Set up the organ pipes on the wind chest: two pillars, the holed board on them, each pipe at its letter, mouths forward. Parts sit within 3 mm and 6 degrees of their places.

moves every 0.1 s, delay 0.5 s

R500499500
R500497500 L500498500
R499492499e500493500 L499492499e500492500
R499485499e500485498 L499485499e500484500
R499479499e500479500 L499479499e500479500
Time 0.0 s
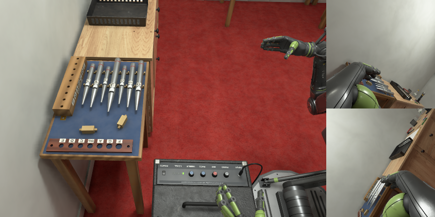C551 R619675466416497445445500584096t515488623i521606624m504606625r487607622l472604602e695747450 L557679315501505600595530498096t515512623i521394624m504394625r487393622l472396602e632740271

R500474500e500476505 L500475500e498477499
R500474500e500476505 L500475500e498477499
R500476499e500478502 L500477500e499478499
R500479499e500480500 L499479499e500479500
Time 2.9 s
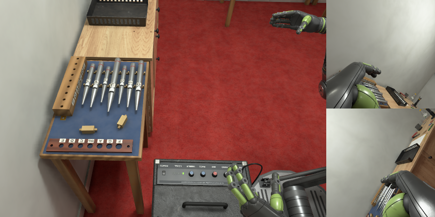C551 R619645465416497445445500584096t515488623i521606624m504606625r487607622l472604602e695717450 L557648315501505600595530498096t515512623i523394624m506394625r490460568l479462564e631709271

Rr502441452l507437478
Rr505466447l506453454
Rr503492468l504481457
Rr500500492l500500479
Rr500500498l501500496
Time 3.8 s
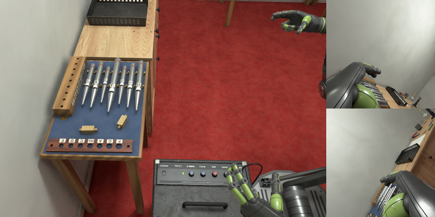C551 R619645465416497445445500584096t515488623i523606624m506606625r491540568l478538564e695717450 L557648315501505600595530498096t515512623i523394624m506394625r490460566l479461560e631709271

R484490485487488502500t500513500i500488500m500488500 L499521518484497507500t500487500i500512500m500512500
R483489484486488502500t500512500i500488500m500488500 L499522517483497507500t500488500i500512500m500512500
R483488483486488501500t500512500i500488500m501488500 L499521515483498507500t500488500i500511500m500512500
R484488482486488500500t500511500i500495500m501488500 L499520514483498507500t500490500i500505500m500510500
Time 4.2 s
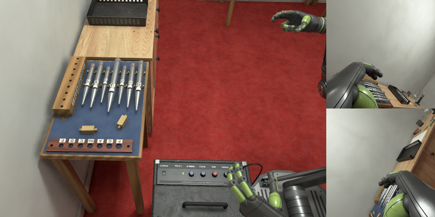C551 R617643464419493442442504581082t515497624i524592625m506597625r490540567l479539560e694716451 L557651317500511599594533497082t515502624i524408625m506403625r490460566l479461560e632709271

R485488481486488500500t500508500i500495500m500495500 L499520513483498508500t500497500i500504500m500505500
R486488480487487499500t500502500i500497500m500495500 L500519512483498508500t500498500m501503500
R486488480488487498500t500499500i500499500m500499500 L500518510483497507500i500502500l500500499
R486487479488487497500t500505499i500497499m500495499r500501499 L500516509483497507500t501490498i499505499m500506498r500500498l500500498
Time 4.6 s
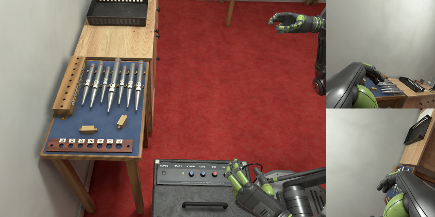C551 R610639457430478432428517568053t515512624i524579625m506582625r490540567l479539560e689715455 L556661325494534594591541491053t515488624i524421625m506418625r490460566l479461560e633710270

R487487478488487497500t500502500i500499500m500499500 L500515508483498507500t500498500i500501500m500501500r500500499l500500499
R488487478488487496500t500506499i500497499m500497499 L501515507483499507500i500499500
R488488477489487494500t500499500i500501500m500501500 L501514505483498507500r500500501l500500501
R489488476490486493500 L501512504483498507500
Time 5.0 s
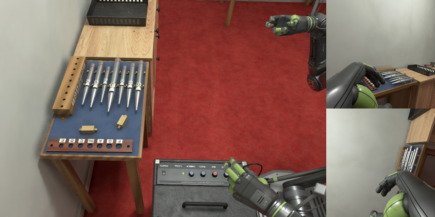C551 R604633448444464425417530548037t515520624i524572625m506573625r490540567l479539560e683713460 L555671331486556582586548483041t515482624i524427625m506426625r490460566l479461560e633709268

R490488475490486493500 L502511503483498506500
R490488474490487492500 L502510502482498506500
R491489474491487490500 L503509500482498506500
R491490473492488489500 L504507498483497506500
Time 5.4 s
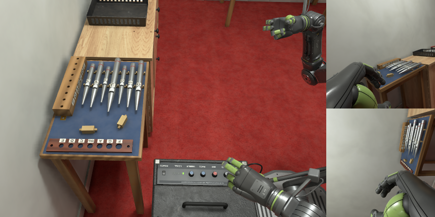C551 R599627439457452423412542524031t515524624i524570625m506570625r490540566l479539559e677708466 L555679334476573564582551472036t515479624i524428625m506427625r490460565l479461559e633708267

R492491473493488489500 L504506497483497505500
R493491473494488488500 L505505496483497505500
R493493473494489487500 L506503495482497504500
R494494472495490486500 L508502494482497504500
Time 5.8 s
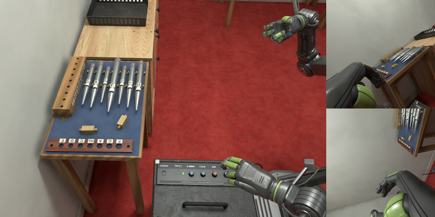C551 R594622428467445423416554498034t515522624i524572625m506572625r490540566l479539559e671701473 L555685334467585541578550461037t515479624i524427625m507427625r490460566l479461560e632706265

R495495473496490485500e487470512 L509500492482496503500
R495497473496491485500 L511499490482495502500
R495499474497492484500 L513497489483495502500
R496500476498494483500 L516496487483495501500
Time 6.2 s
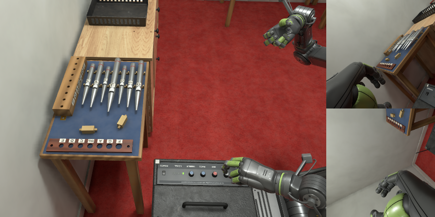C551 R590619416471442424429566477034t515522624i524572625m506572625r490540566l479539559e665690480 L556688332458589516576544452037t515479624i524427625m507427625r490460566l479461560e629704264

R496501477499495483500 L520496486482494499500
R496504478499495482500 L524495485482493498500
R496505481500496483500 L524495485485493497500
R497504486500498487500 L522495488489495496500e488486502
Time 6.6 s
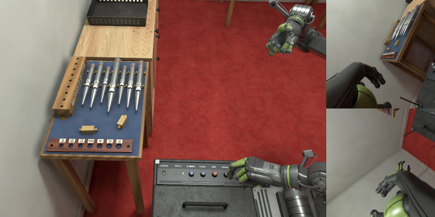C551 R587618405468444424450578463035t515522624i524572625m506572625r490540566l479539559e659677485 L560688327454588489578533446037t515479624i524427625m507427625r490460566l479461560e625700264

R499503489500499490500 L519495492492497496500e485467487
R500503491500500492500 L518496492493496497500e482438472
R499503491501500491500 L519498490493495496500e484425472
R498506489501500487500 L520498489494495495500e489426481
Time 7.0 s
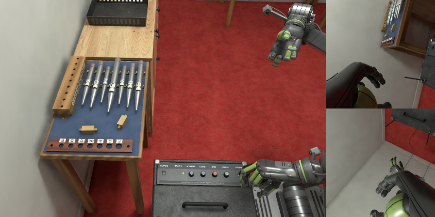C551 R584620394459453422479588458035t515522624i524572625m506572625r490540566l479539559e649666485 L570686319458581460584517448037t515479624i524427625m507427625r490460566l479461560e619694265

R496509488500501483500 L520498490495495495500e493440491
R496510489501502482500 L512498493e499467495
R497510490501503482500e485494493 L504499498500499498500
R496511492501505482500
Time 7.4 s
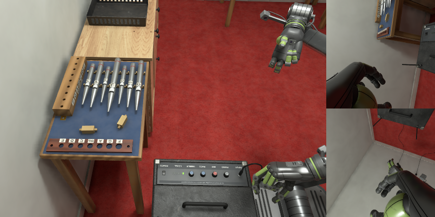C551 R583622391454458422490590458035t515522624i524572625m506572625r490540566l479539559e645665484 L577685316464578449587508451037t515479624i524427625m507427625r490460566l479461560e613679259

R495513494501505482500
R496511497501506483500 L501497500
R497512499501507483500
R497512500501508483500
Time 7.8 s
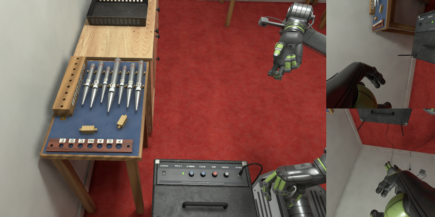C551 R581626386444472422512590459035t515522624i524572625m506572625r490540566l479539559e639662481 L584684313471576443589501455037t515479624i524427625m507427625r490460566l479461560e610655254

R496512502501508484500
R496512503501509484500
R496512505501510484500
R497512506500510485500
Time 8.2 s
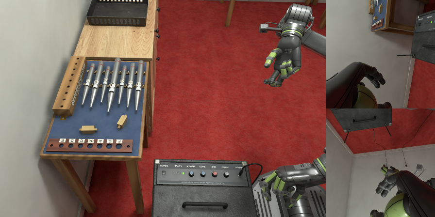C551 R578633384432491428532585458035t515522624i524572625m506572625r490540566l479539559e633660479 L584684313471577443589500455037t515479624i524427625m507427625r490460566l479461560e610656254

R497511508500511486500
R497511509500512486500
R497511510500512486500
R498511511500512486500
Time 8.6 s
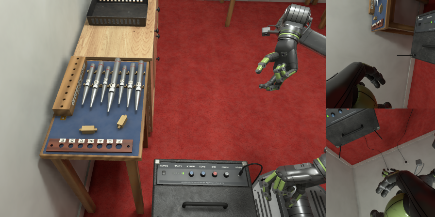C551 R575640386423510437547576454035t515522624i524572625m506572625r490540566l479539559e631657477 L584684313471577443589500455037t515479624i524427625m507427625r490460566l479461560e610656254

R498509511499512486500
R498509512499512487500
R499509512499512488500
R499507509499510491500
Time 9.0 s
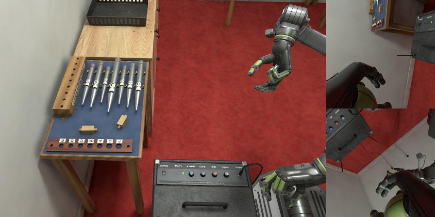C551 R573646390417528451553564445035t515522624i524572625m506572625r490540566l479539559e631656477 L584684313471577443589500455037t515479624i524427625m507427625r490460566l479461560e610656254

R500504505500507494500
R501501502
R501499500500501499500
R501499500
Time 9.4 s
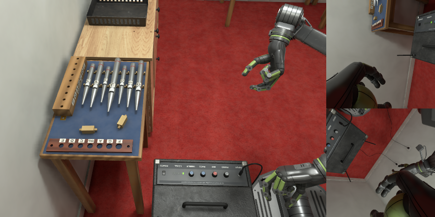C551 R572651397417544467554553434035t515522624i524572625m506572625r490540566l479539559e631654478 L584684313471577443589500455037t515479624i524427625m507427625r490460566l479461560e610656254

hold
hold
hold
R502498499 L502499499
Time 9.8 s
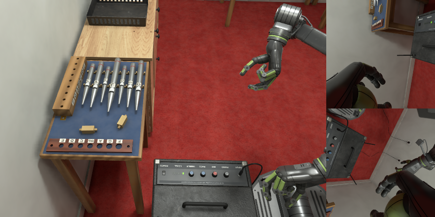C551 R572653399418551474552548430035t515522624i524572625m506572625r490540566l479539559e632654478 L584684313471577443589500455037t515479624i524427625m507427625r490460566l479461560e610656254

L502498499
hold
L501499499
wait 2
B500497500
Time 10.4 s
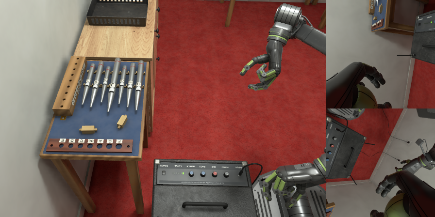C551 R572653399418551474552548429035t515522624i524572625m506572625r490540566l479539559e632654478 L584684313471577443589500455037t515479624i524427625m507427625r490460566l479461560e610655254

B501488500
B502477500
B503466500
R500500506 B504456499
B505449499
B506444499
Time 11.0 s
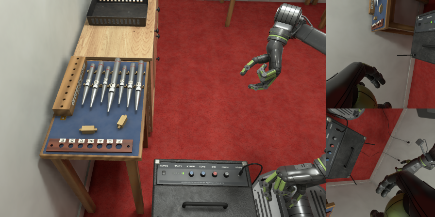C551 R572653399418551474552548429035t515522624i524572625m506572625r490540566l479539559e632654479 L584684313471577443589500455037t515479624i524427625m507427625r490460566l479461560e610655255

B506442500
B505443500
B505445499
B505449499
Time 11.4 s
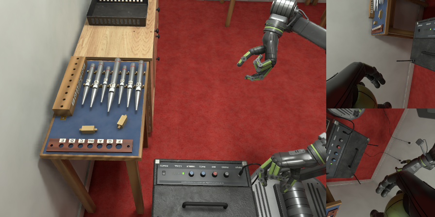C551 R571653416418551474552548429035t515522624i524572625m506572625r490540566l479539559e631654499 L583684330471577443589500455037t515479624i524427625m507427625r490460566l479461560e609655275

B504456500
B503465500
B502475500
B501486500
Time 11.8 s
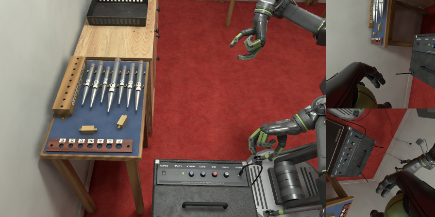C551 R569653439418551474552548429035t515522624i524572625m506572625r490540566l479539559e629654518 L581684352471577443589500455037t515479624i524427625m507427625r490460566l479461560e608655294

B502493500
B506489501
B512477504
B517464507
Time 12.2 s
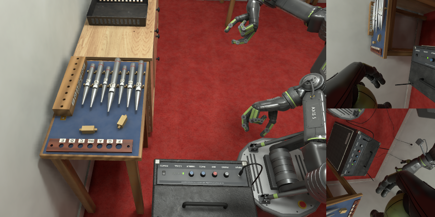C551 R568653460418551474552547429035t515522624i524572625m506572625r490540566l479539559e628654538 L580684373471577443589500455037t515479624i524427625m507427625r490460566l479461560e606655313

B522454508
B525447508
B526446509
B525450509
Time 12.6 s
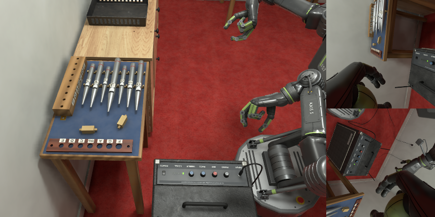C551 R567653462418551474552548430035t515522624i524572625m506572625r490540566l479539559e626654543 L579684376471577443589500455037t515479624i524427625m507427625r490460566l479461560e605656319

B521456508
B516466506
B511477504
B505490501
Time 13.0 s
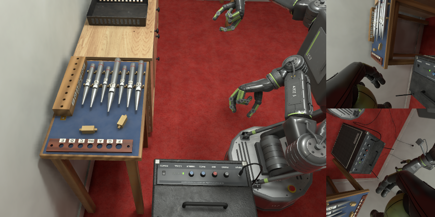C551 R557653481418551472554548430035t515522624i524572625m506572625r490540566l479539559e616654561 L571684395472577442590500457037t515479624i524427625m507427625r490460566l479461560e598655337

B507497501
B517495503
B530490506
B541486508
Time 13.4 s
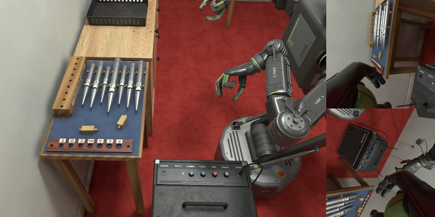C551 R546653498419551470555547432035t515522624i524572625m506572625r490540566l479539559e603654579 L562684412474577441591500459037t515479624i524427625m507427625r490460566l479461560e592655354

B549483509
B551482510
B548483509
B540486508
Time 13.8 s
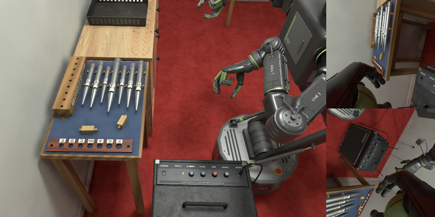C551 R544652499419550470555549433035t515522624i524572625m506572625r490540566l479539559e597654582 L560684413474577442592501460037t515479624i524427625m507427625r490460566l479461560e588655357

B531490506
B519494504
hold
R504498499
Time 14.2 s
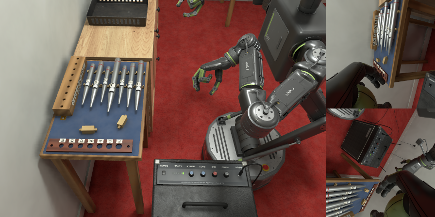C551 R520654503420551468558548434035t515522624i524572625m506572625r490540566l479539559e574654587 L539684418476577441593500462037t515479624i524427625m507427625r490460566l479461560e570656362

hold
hold
hold
hold
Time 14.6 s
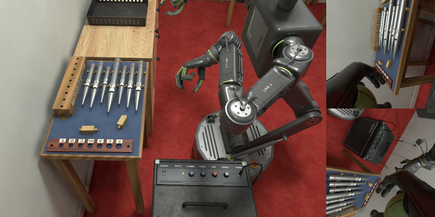C551 R505653505421551466559548435035t515522624i524572625m506572625r490540566l479539559e558654590 L526684420477577440593500464037t515479624i524427625m507427625r490460566l479461560e558655364

hold
hold
hold
hold
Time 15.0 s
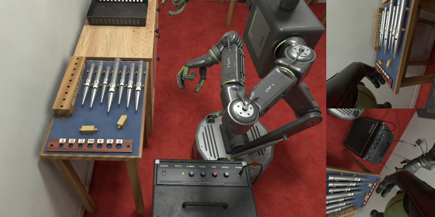C551 R506653505421551466559548435035t515522624i524572625m506572625r490540566l479539559e558654590 L527684420477577440593500464037t515479624i524427625m507427625r490460566l479461560e558655364

B501500500
B508500501
B518499501
B530499502
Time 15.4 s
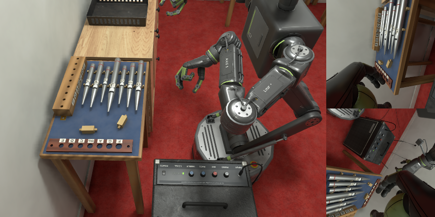C551 R506653505421551466559548435035t515522624i524572625m506572625r490540566l479539559e558654590 L526684420477577440593500464037t515479624i524427625m507427625r490460566l479461560e558655364

B540498503
B547498504
B552498504
B555498504
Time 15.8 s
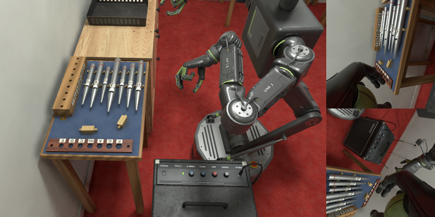C551 R505653505421551466559548435035t515522624i524572625m506572625r490540566l479539559e556654589 L526684420477577440593500464037t515479624i524427625m507427625r490460566l479461560e557655364

B554498504
B552498504
B547498503
B540498502
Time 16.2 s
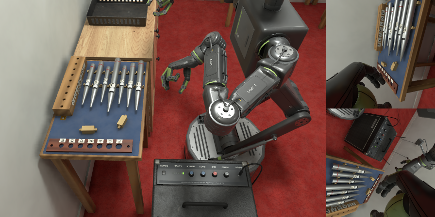C551 R488653503421551465559548435035t515522624i524572625m506572625r490540566l479539559e539654588 L509684418478577440594500465037t515479624i524427625m507427625r490460566l479461560e542656363

B531499502
B521499502
B509500501
hold
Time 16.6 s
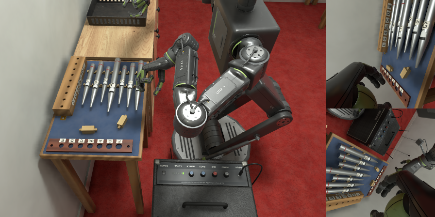C551 R463653501422551464560548436035t515522624i524572625m506572625r490540566l479539559e514654586 L486684416479577440594500466037t515479624i524427625m507427625r490460566l479461560e519655361

hold
hold
hold
hold
